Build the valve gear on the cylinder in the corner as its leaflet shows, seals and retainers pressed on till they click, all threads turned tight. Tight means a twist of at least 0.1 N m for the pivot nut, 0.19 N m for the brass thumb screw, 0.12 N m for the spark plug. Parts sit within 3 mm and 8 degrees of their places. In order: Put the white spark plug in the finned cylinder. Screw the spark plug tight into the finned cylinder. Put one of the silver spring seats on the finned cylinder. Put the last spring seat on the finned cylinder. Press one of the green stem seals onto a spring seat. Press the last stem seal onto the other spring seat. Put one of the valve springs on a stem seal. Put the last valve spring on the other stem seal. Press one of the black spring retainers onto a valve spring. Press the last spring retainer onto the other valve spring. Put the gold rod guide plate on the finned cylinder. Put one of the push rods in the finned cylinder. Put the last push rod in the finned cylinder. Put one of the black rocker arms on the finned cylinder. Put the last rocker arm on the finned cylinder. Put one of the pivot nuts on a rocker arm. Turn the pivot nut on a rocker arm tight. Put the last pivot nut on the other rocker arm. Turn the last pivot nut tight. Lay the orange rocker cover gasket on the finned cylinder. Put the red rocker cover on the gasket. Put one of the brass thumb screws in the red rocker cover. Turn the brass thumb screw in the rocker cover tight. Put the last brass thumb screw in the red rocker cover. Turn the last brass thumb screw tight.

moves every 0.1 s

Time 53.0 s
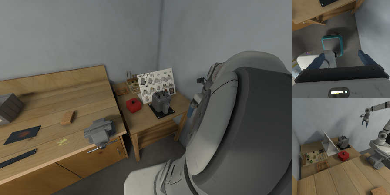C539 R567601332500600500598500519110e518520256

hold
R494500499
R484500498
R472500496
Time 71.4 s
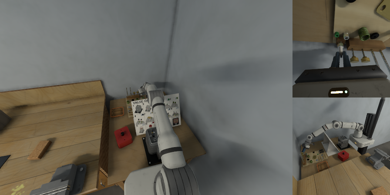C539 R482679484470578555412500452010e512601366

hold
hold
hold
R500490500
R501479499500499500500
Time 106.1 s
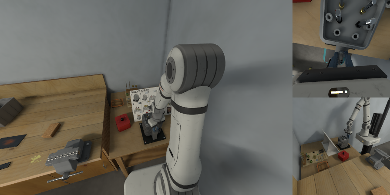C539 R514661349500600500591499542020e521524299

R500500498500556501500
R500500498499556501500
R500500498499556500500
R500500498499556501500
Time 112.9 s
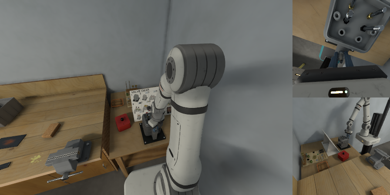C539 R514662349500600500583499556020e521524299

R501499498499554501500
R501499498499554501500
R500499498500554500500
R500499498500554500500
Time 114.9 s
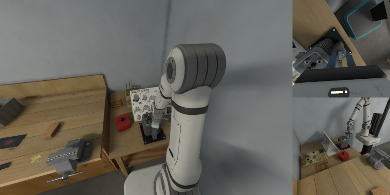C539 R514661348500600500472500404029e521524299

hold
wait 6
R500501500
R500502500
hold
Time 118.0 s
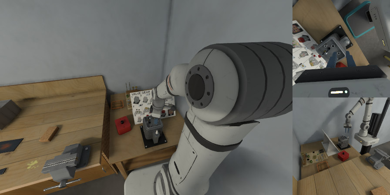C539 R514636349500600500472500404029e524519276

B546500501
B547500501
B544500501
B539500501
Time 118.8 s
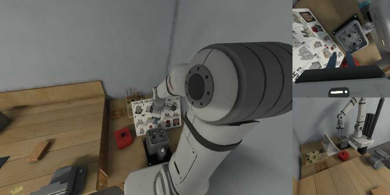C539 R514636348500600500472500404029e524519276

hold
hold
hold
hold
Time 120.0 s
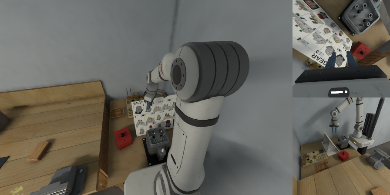C539 R501624374491600503454498411034e521522291

R471483553501513508500
R470489554501513508500
R469499554500512507500
R469510551499511507500
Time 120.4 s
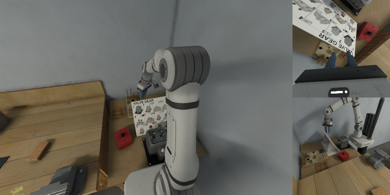C539 R490619393482598506440494420034e517528308

R470524547498509506500
R473536541497506504500
R477546533496504501500
R480552527495502500500
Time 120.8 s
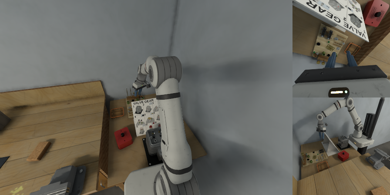C539 R477633414476597503432485429034e511540328

R483557521495500499500
R487559516495499499500
R490560511495499498500
R493558507496499498500
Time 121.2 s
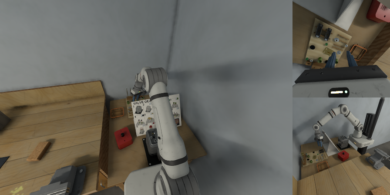C539 R471657421478597495432481430034e506558344

R495551504498499499500
R498541502499499499500
R499529501
R500521500
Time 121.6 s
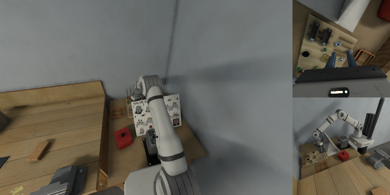C539 R470675423480598492432480429034e503569352

R500511500
hold
hold
hold
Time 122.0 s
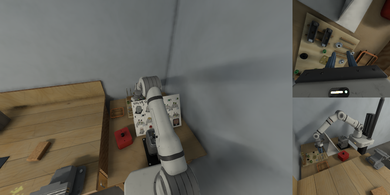C539 R470678423480598492432480429034e503570352

R500508500499499501500
R500516501499497501500
R500520501
R500519499499499500500
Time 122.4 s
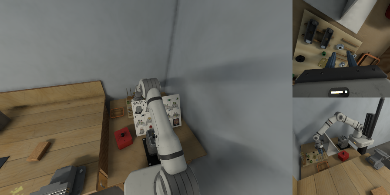C539 R470684423479597490434479428034e503574354

R500515497
R500512497
R500507497
R500505497
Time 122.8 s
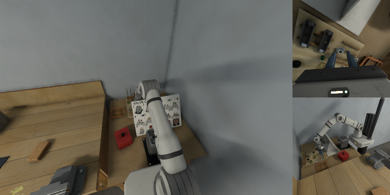C539 R470689422479597489434478428034e502577356

hold
hold
R500499500500499500466
hold
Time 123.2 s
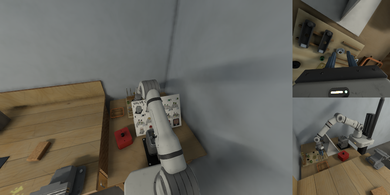C539 R470689422479597489435478427034e502577356

hold
hold
hold
hold
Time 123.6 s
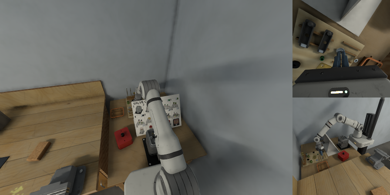C539 R470689422479597489435478427000e502577356

hold
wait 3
R500500500500500500534
hold
hold
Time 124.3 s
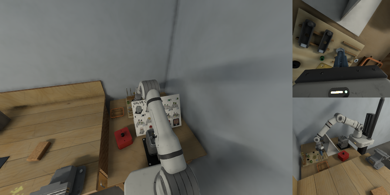C539 R470690422479597489435478427004e502577356

hold
hold
hold
hold
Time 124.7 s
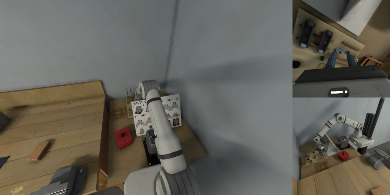C539 R470690422479597489435478427034e502577356

hold
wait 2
R500501500498501503500
R500503501496502505500
R501503501495501505500
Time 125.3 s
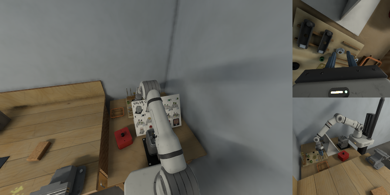C539 R470690422476596487435474429034e503579357

R500502501496501504500
R500501500
R500501499499500501500
hold
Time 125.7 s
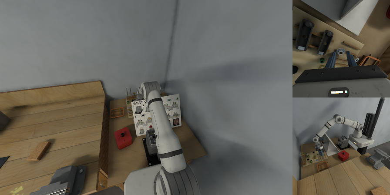C539 R470691422472595483436469430034e504581358

R500499500
R500499500500500500466
hold
R500500500
hold
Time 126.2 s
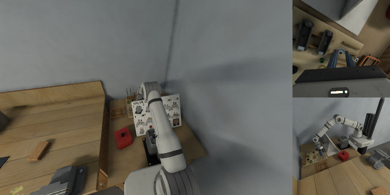C539 R470691422472594483436468430022e504582358

hold
hold
hold
hold
R500491504
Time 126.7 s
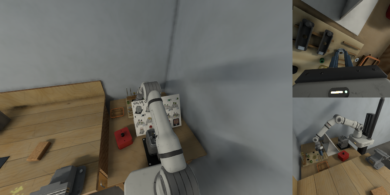C539 R470691422472594483436468430018e504582358

R500481507
R501469508502497501500
R502460507504493502500
R503447503507487502500
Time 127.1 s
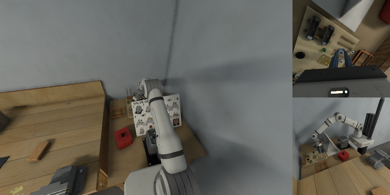C539 R470676426471595485441470425018e505576356

R505440498510482502500
R507437493511478502500
R508438489511476502500
R510440485511474501500
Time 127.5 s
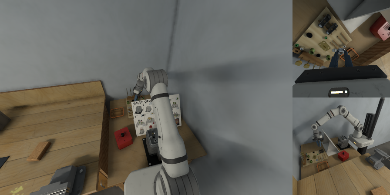C539 R473650422472596492470483406018e508559346

R511441480511472500500
R513443474510470499500
R515447469509467499500
R518453462508465498500
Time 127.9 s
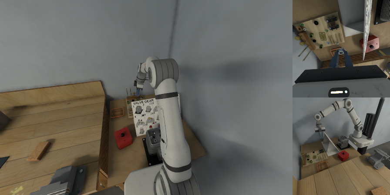C539 R479627411476597495515499401018e512542330

R521460456506464497500
R523470450503463497500
R524481445500463497500
R524492443498465498500
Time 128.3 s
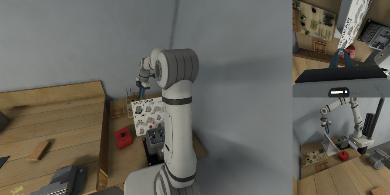C539 R488616389484598489563502422018e516529311

R525501441497467498500
R525511441495470499500
R524518442493472500500
R522523444492475501500
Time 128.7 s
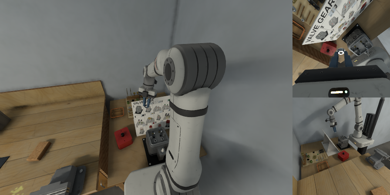C539 R498621365492597477590498456018e519524297

R521527446492477502500
R521530448493479503500
R519532452493481503500
R516530460494485503500
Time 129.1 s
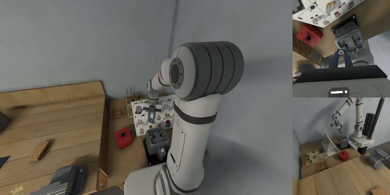C539 R506634344496594466599499485018e521522291

R511527470495490502500
R507523483497494501500
R503519494
R501511499
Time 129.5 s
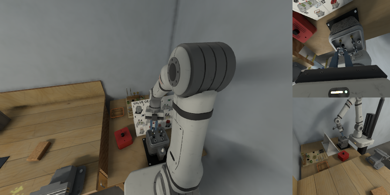C539 R508643337497592462600500492018e521523294

R500504500
hold
hold
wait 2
R499502501
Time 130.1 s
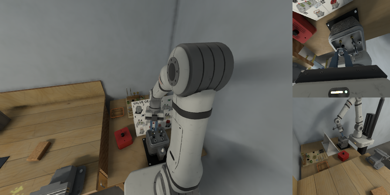C539 R508643338497593462600500492018e521523295

R499505502
R499510501
R500513500
R500517500
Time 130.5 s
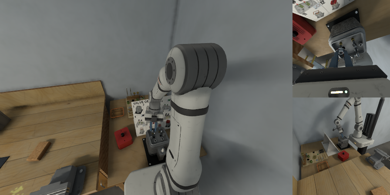C539 R508647338497593462600500492018e520524299

R500520500
R500519500
R500515500
R500511500
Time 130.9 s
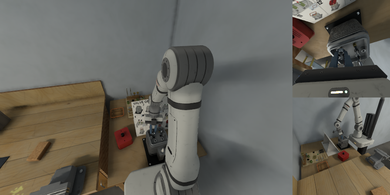C539 R508655338497592462600500492018e519526305

R500508500
hold
hold
hold
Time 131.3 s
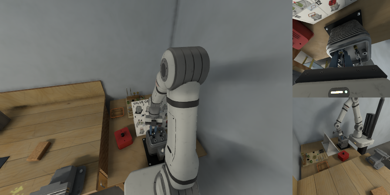C539 R508657338497593462600500492018e519527307

R500500500500500500510
R500500500500500500508
hold
hold
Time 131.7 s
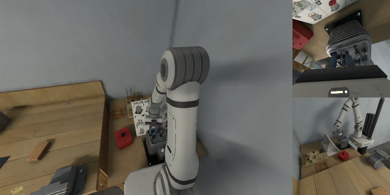C539 R508657338497593462600500492025e519527307

hold
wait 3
R500490500
R499479500500499500500
R495468501501497501500
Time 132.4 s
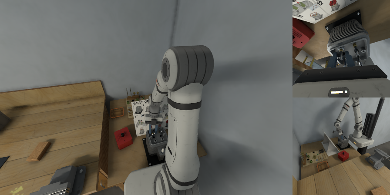C539 R508653338497593462600500493026e519526303

R487465504502492502500
R468472511505479505500
R449484519508466507508
R440494525510458507500
